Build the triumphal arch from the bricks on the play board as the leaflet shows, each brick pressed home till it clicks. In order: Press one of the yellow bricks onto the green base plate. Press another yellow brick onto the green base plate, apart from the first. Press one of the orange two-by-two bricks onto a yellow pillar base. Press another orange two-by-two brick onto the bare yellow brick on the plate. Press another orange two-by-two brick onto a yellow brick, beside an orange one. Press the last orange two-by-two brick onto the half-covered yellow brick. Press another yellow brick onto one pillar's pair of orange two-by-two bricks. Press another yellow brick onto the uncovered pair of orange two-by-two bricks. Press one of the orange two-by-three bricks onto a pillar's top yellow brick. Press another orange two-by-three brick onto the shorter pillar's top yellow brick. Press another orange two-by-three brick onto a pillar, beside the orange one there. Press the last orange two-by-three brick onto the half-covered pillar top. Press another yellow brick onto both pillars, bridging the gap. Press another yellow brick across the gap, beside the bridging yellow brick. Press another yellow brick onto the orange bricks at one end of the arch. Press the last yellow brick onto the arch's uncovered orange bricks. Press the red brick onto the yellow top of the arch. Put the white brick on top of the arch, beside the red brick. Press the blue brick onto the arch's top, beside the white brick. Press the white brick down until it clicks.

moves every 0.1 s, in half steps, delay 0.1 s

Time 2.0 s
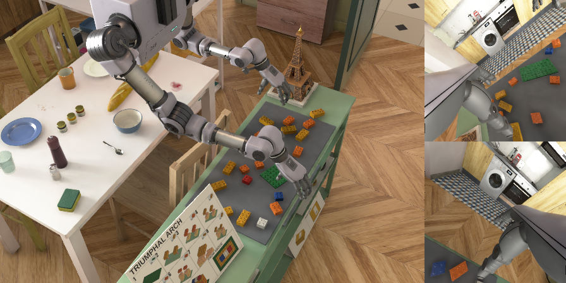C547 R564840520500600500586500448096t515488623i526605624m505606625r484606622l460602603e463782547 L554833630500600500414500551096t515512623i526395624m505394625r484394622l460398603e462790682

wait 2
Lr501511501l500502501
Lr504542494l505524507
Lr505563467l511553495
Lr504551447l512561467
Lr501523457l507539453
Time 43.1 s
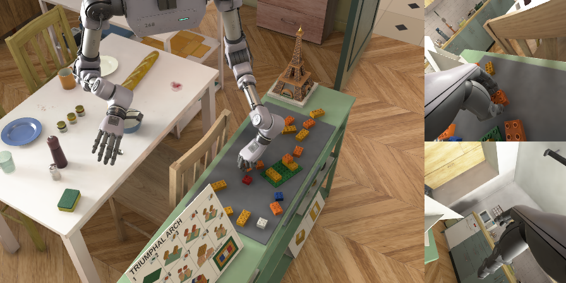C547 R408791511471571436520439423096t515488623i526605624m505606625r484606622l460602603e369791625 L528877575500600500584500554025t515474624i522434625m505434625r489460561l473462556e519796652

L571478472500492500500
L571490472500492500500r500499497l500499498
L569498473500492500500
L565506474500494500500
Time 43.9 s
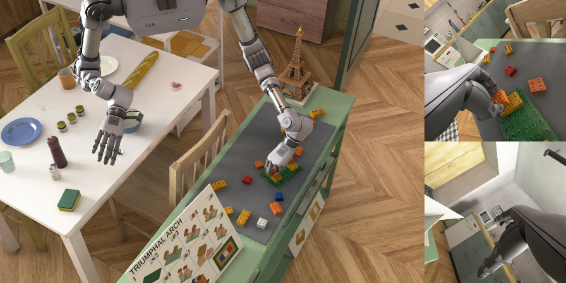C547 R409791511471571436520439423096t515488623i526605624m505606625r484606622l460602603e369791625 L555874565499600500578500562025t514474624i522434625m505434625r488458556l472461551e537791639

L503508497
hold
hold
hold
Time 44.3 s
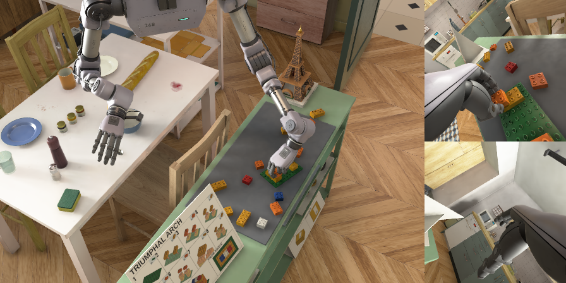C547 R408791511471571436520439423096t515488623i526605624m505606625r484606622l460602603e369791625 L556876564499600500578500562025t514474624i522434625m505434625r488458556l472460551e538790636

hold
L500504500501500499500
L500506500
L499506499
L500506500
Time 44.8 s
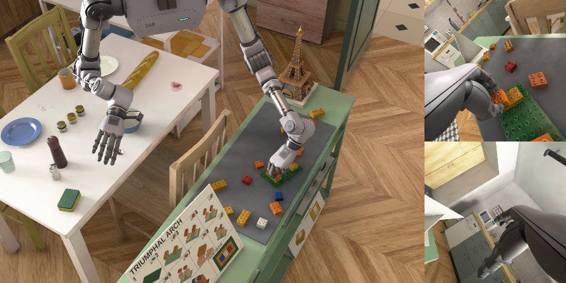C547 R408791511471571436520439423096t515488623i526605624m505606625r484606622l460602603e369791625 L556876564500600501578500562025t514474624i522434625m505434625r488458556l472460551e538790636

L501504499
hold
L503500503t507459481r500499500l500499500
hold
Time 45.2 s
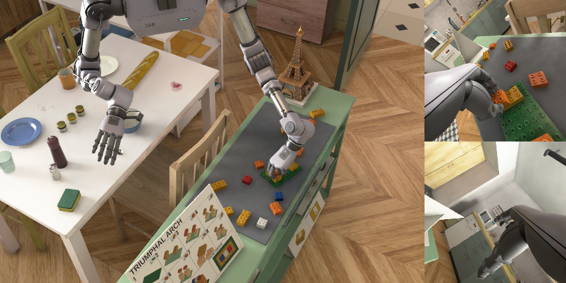C547 R408791511471571436520439423096t515488623i526605624m505606625r484606622l460602603e369791625 L556877564500600501578500562025t514474624i522434625m505434625r488458556l472460551e538790635

L499502504
L494502503
L494500500501500501500
L496502496
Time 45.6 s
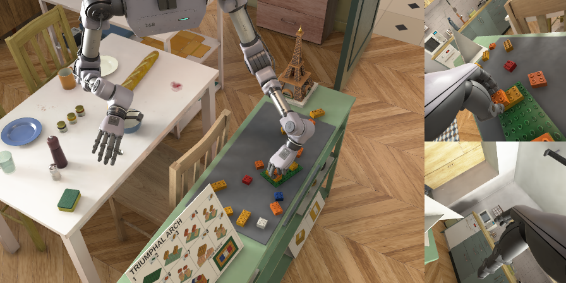C547 R409791511471571436520439423096t515488623i526605624m505606625r484606622l460602603e369791625 L556877565500600500578499562025t515474624i522434625m505434625r488457556l472460551e538790636

L501502496
L503502497
L503504500
L500508503
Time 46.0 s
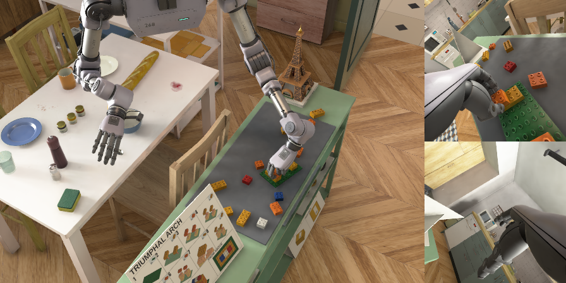C547 R408791511471571436520439423096t515488623i526605624m505606625r484606622l460602603e369791625 L556877565500600501578500562025t516474624i522434625m505434625r488457556l472460551e538790635

L500514506501498499500
L499520507
L500520508
L499524510t504459481
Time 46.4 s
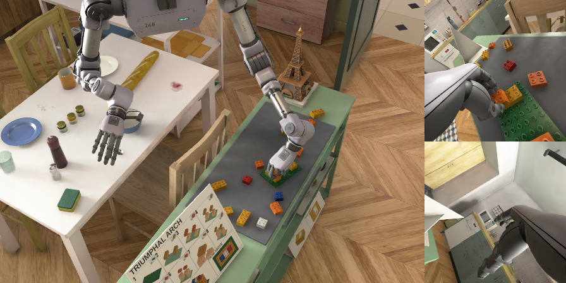C547 R409791511471571436520439423096t515488623i526605624m505606625r484606622l460602603e369791625 L556878565500600501578499563025t516474624i522434625m505434624r488457556l472460551e537790634

L499524510
hold
hold
L500512506t502477493i499511497m500511496
L500502503500500500500t501500500i500500501m500501500
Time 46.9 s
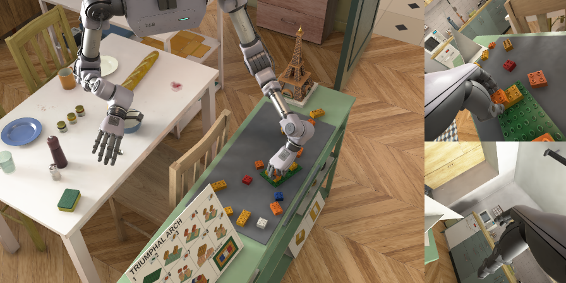C547 R409791511471571436520439423096t515488623i526605624m505606625r484606622l460602603e369791625 L556879565500600501578500563025t515474624i522434625m505435624r488457556l472460551e537790634

L500500500t500501500i500499500m500499500
L501498501
L501494501t500500499i500499500
L500488503i500499500m500499500
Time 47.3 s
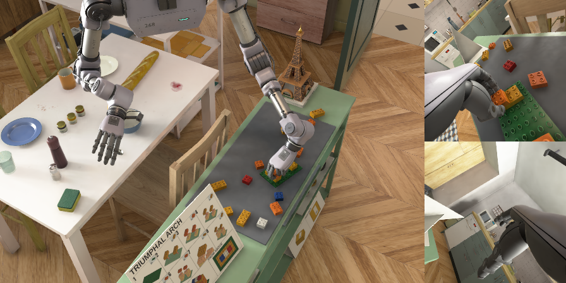C547 R409791511471571436520439423096t515488623i526605624m505606625r484606622l460602603e369792625 L556878565500600501578500563030t515477624i522433625m505433624r488457556l472460551e537790635

L493472507500504500500t500504500i500495500m500495500
L484458516500510500500t500507500i501492500m500490500r500502504l500502504
L475466531500518500500t500509501i501490500m500489501r500503506l501503505
L465484541500524500500t500505501i501494500m500493501r500503507l501502506
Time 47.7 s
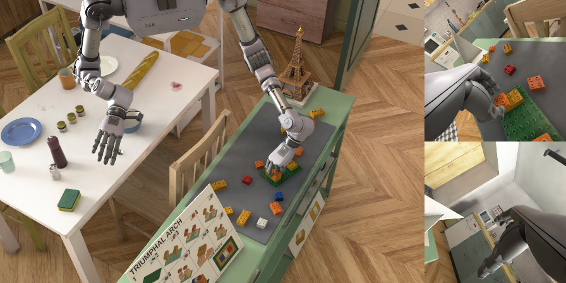C547 R409791511471571436520439423096t515488623i526605624m505606625r484606622l460602603e369791625 L554873566500600501580499560038t515480624i523428625m505428624r488458557l472460552e538791640

L458504548499530501500m500498501r500501506l500501504
L455516551499532501500l500500503
L458524548500530500500t500499500l500500502
L462530541500526500500r500500501
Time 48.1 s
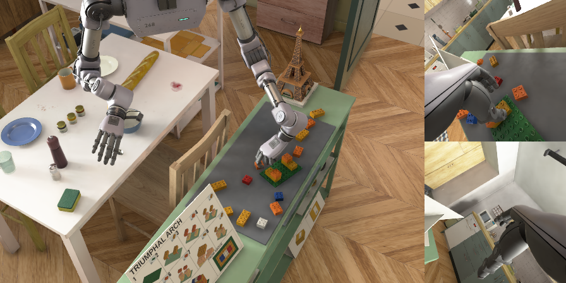C547 R409791511471571436520439423096t515488623i526605624m505606625r484606622l460602603e369791625 L546872576500600500591500542049t515486625i523422625m505422625r489460565l473462558e534792648

L473532530500518500500
L483528520500512500500
L493520510
L497512503
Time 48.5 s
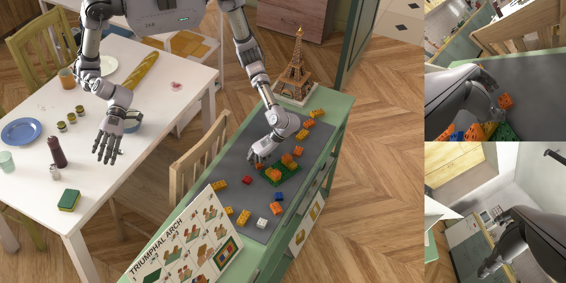C547 R408791511471571436520439423096t515488623i526605624m505606625r484606622l460602603e369791625 L540878583501600500596500529048t515485625i523422625m505422626r489460566l473462559e530793649

L499506499
hold
hold
hold
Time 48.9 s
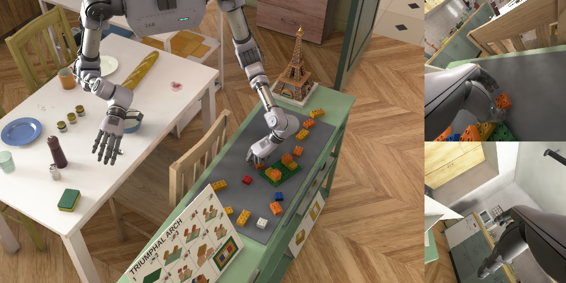C547 R408791511471571436520439423096t515488623i526605624m505606625r484606622l460602603e369791625 L539880583501600500596500528048t515485625i523422625m505422626r489460566l473462559e529794648

L503508500t500496500i500503500m500504500
L504516499t500495500i500505500m500505500
L503518497t500495500m500505500
L501516499t500495500i500505500m500505500
L500512500t500495500i500505500m500505500
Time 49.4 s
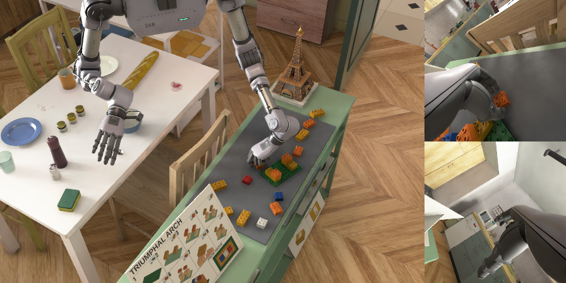C547 R409791511471571436520439423096t515488623i526605624m505606625r484606622l460602603e369791625 L540883583500600500596500528040t515481625i523426625m505426626r489460566l473462559e529794646

L500508500t500495500m500506500
Lt500495500i500505500m500506500
Lt500495500i500505500m500503500
Lt500500499m500500499
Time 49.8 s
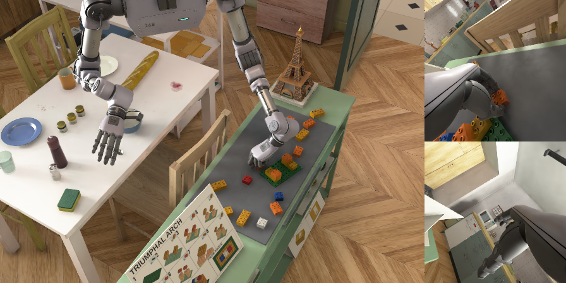C547 R408791511471571436520439423096t515488623i526605624m505606625r484606622l460602603e369791625 L540884583500600500596500528029t515476625i522432625m505432626r489460566l473462559e529794645

Lt500490498i500503499m500506498
L500498500t502473491i499511496m500514494r500499498l500500498
L503492500t505458482i499518493m500520491r500500497
L511476500501496501500t505456479i498521492m500522490l500500497
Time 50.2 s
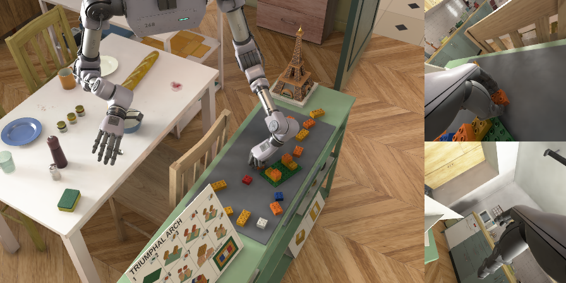C547 R408791511471571436520439423096t515488623i526605624m505606625r484606622l460602603e369791625 L540884583501600500596500528026t515474624i522433625m505433625r489460565l473462558e529794645

L524460499501492501500r500500497
L544454496500486500500t506458480r500500497l500500498
L557456494500480500500l500500498
L568462494500476500500r500500497l500500498
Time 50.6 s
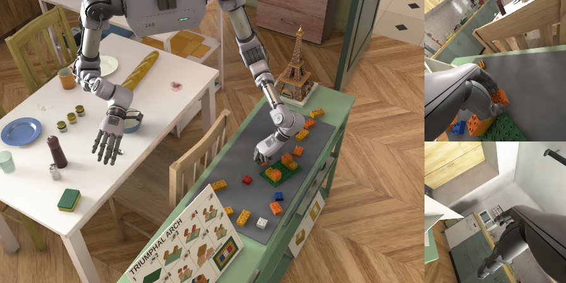C547 R408791511471571436520439423096t515488623i526605624m505606625r484606622l460602603e369791625 L546876582500600500594500535025t514473624i522433625m505433625r489460561l473462556e533792649

L575468493499474501500
L579476494499474501500r500499497l500499498
L576484494500476500500
L568494494500478500500
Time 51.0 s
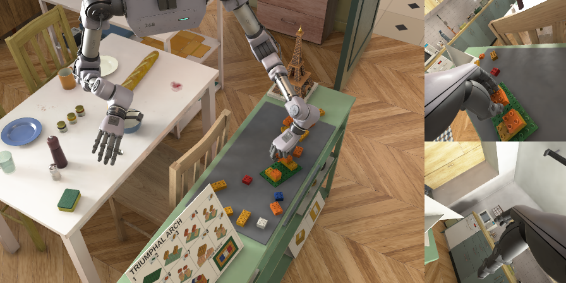C547 R409791511471571436520439423096t515488623i526605624m505606625r484606622l460602603e369791625 L562870581500600500585500552025t514473624i522433625m505433625r488459558l473462553e545787652

L559502494499480499500r500499499l500499498
L544506496499484499500
L528508497500490500500
L513508499500496500500r500499499l500499499
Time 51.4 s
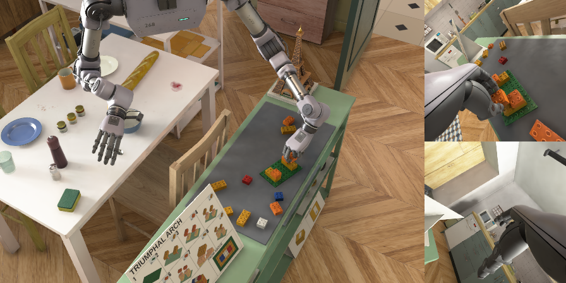C547 R409791511471571436520439423096t515488623i526605624m505606625r484606622l460602603e369791625 L573870580500600500578500563025t514473624i522433625m505433625r488458557l472461551e551784649

L506508500
hold
hold
hold
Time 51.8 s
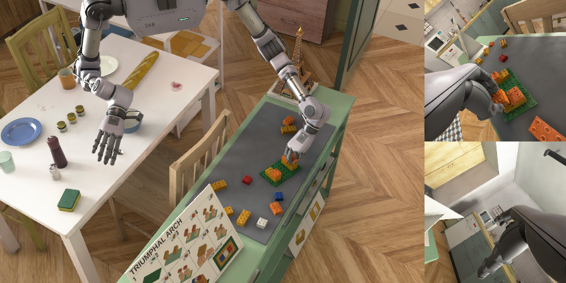C547 R409791511471571436520439423096t515488623i526605624m505606625r484606622l460602603e369791625 L575871580500600500577500564025t514473624i522433625m505433625r488457556l472460550e551784648

L500504500
L500508500499500499500
L500516500
L500524500
L500524500
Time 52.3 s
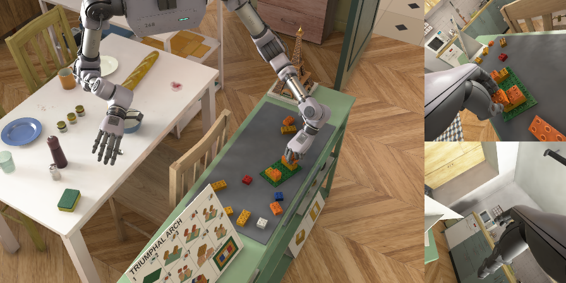C547 R409791511471571436520439423096t515488623i526605624m505606625r484606622l460602603e369791625 L575873580500600499577500564025t514473624i522433625m505433625r488457556l472460550e551784647

L499518501
L497512503
L497506503
L501502504t508458480
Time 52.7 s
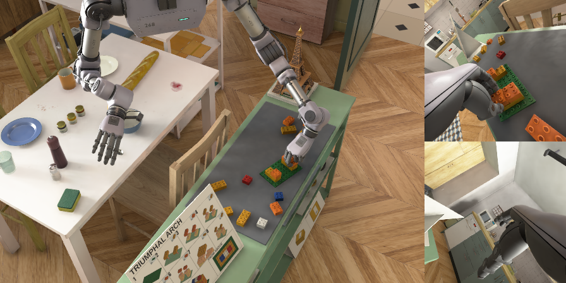C547 R409791511471571436520439423096t515488623i526605624m505606625r484606622l460602603e369791625 L574877580500600499577500564025t514473624i522433625m505433625r488457556l472460550e550785643

L503502506
L499502504
hold
L496502499
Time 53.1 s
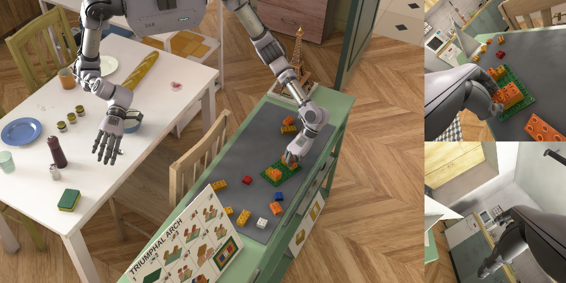C547 R409791511471571436520439423096t515488623i526605624m505606625r484606622l460602603e369791625 L574877581501600499577500563025t516473624i522433625m505433625r488457556l472460550e550785644

L494504497
L497504497
L500504497
L500506500
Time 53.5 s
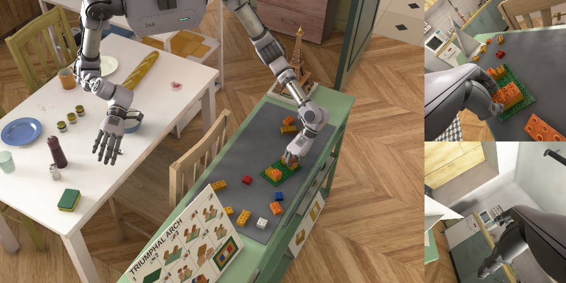C547 R409791511471571436520439423096t515488623i526605624m505606625r484606622l460602603e369791625 L574877581501600499577500563025t516473624i522433625m505433625r488457556l472460550e550785643

L497510503
L496516504
L494520506
L496522507
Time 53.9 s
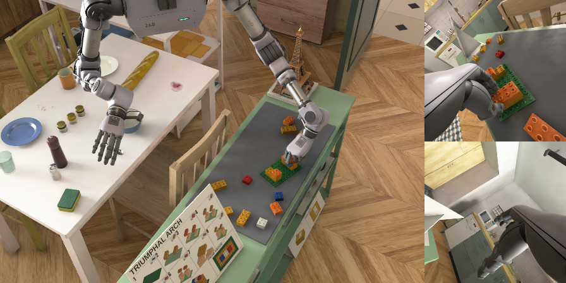C547 R409791511471571436520439423096t515488623i526605624m505606625r484606622l460602603e369791625 L575878581500600499577500563025t516473624i522433625m505433625r488457556l472460550e550785642

L494526509503500500500t504458479
L494526509
hold
L494524509501498499500
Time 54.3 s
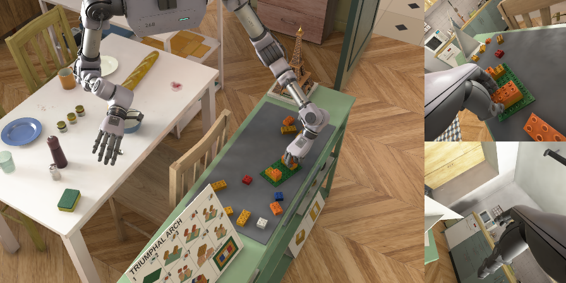C547 R409791511471571436520439423096t515488623i526605624m505606625r484606622l460602603e369791625 L574879581500600499578500563025t515473624i522434624m505434624r488457556l472460550e549785641

hold
hold
L499512504t503467487i499515495m500516494
L499502501500500500500t501488497i500505499m500506499
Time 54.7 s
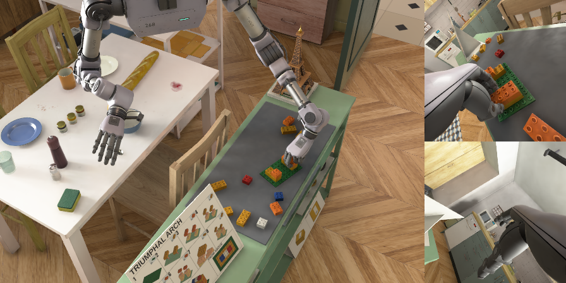C547 R409791511471571436520439423096t515488623i526605624m505606625r484606622l460602603e369791625 L574879581501600499577500564025t515474624i522434624m505434624r488457556l472460550e549785642

L500500500t500501500i500499500m500501500
L500500500m500499500
L500496500
L500490500t500500499i500499500m500499500
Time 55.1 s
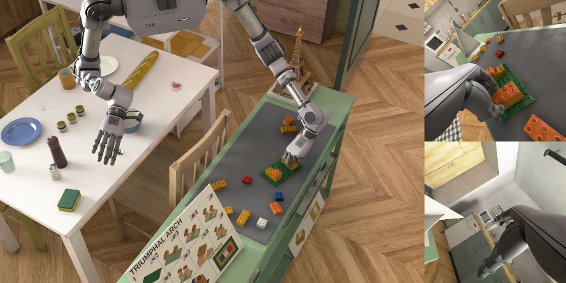C547 R408791511471571436520439423096t515488623i526605624m505606625r484606622l460602603e369792625 L574879581501600499577500563029t515476624i522432625m505433625r488457556l472460550e550785642

L500484500t500502500i500497500m500498500
L501478499t500507500i501492501m500493500r500501503l500501502
L501470499t500509500i501491500m500491500r500501505l500501504
L500462500t500505500i501494500m500494500r500501506l500501504
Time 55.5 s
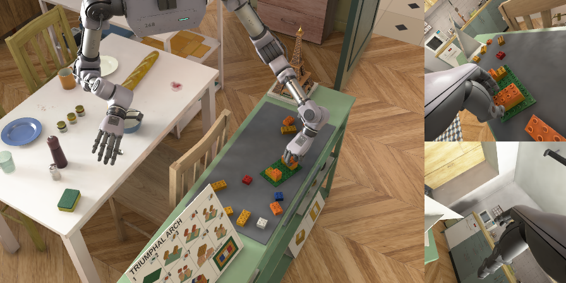C547 R408791511471571436520439423096t515488623i526605624m505606625r484606622l460602603e369791625 L574875581501600499577500564035t515479624i523428625m505429625r488458556l472460551e550785645

L500456500i500498500r500501506l500501505
L500454500i500501501r500501505l500501504
L500452500t500499501r500501504l500501504
L500450500501500501500i500501500
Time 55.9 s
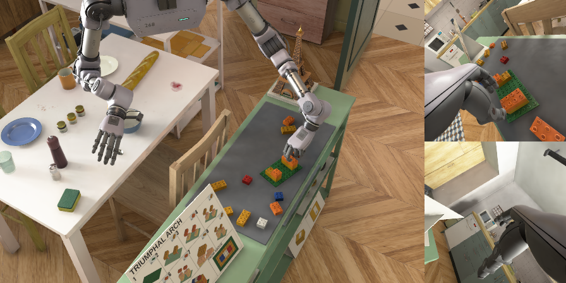C547 R409791511471571436520439423096t515488623i526605624m505606625r484606622l460602603e369791625 L574866580501600499577500564046t515484624i523423625m505423625r489459564l473462557e553782652

L500450500m500500501
L501450499t500499500
L501454501
L500462500
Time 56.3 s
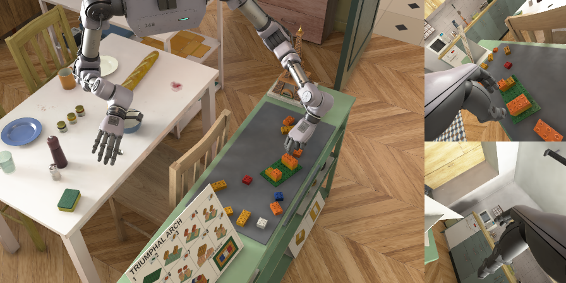C547 R408791511471571436520439423096t515488623i526605624m505606625r484606622l460602603e369791625 L574856580501600500577499564045t515483625i523424625m505423625r489460566l473462559e558778659

L499472499
L500480500
L499490501
L500496500
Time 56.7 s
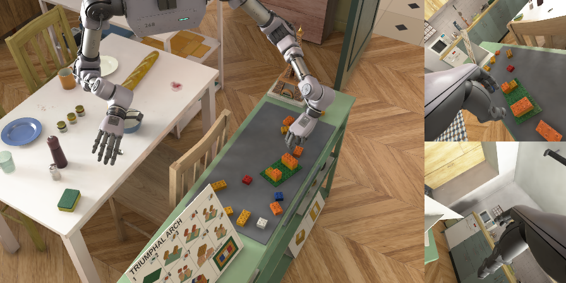C547 R408791511471571436520439423096t515488623i526605624m505606625r484606622l460602603e369791625 L574849581500600500577500564044t515482625i523424625m505423626r489460566l473462559e561774662

hold
hold
B500499500
B502493500
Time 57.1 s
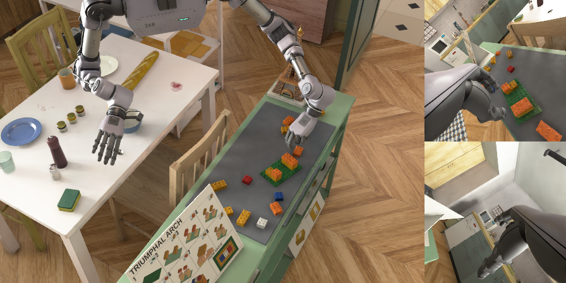C547 R409791511471571436520439423096t515488623i526605624m505606625r484606622l460602603e369791625 L574848580500600500577500564044t515482625i523424625m505423626r489460566l473462559e561774662

B505482499
B509469498
B513456498
B515448498
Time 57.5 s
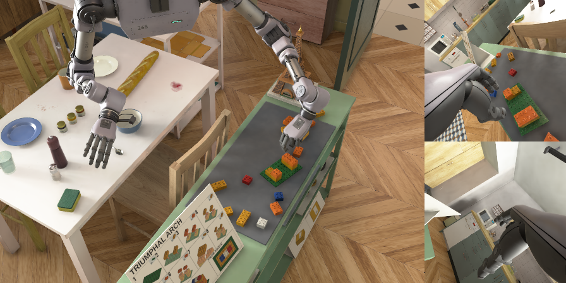C547 R400791506470571436520439423096t515488623i526605624m505606625r484606622l460602603e363791622 L566848575500600500577500563044t515482625i523424625m505423626r489460566l473462559e555774658

B516442497
B517439497
B518438497
B516443497
